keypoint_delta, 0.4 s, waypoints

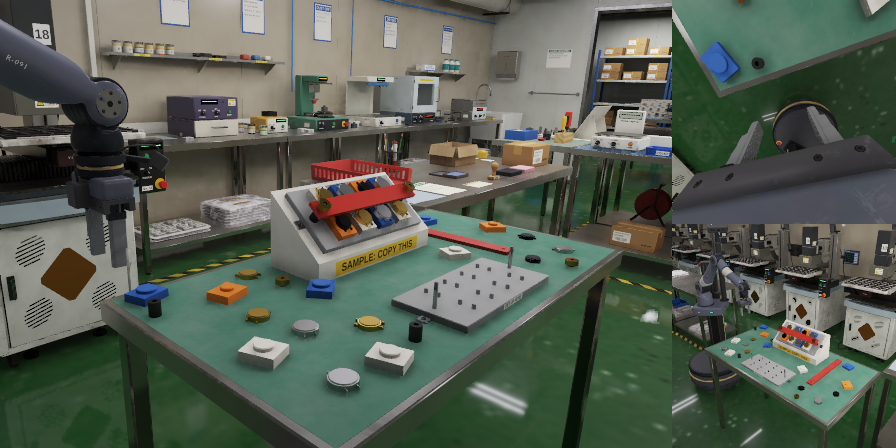R -341 263 752, 0 100 -1, 72 0 -70, 66. Base. Camera 404, 1 27 96, 100 -3 0

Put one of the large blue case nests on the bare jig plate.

R497557646484500480514501523
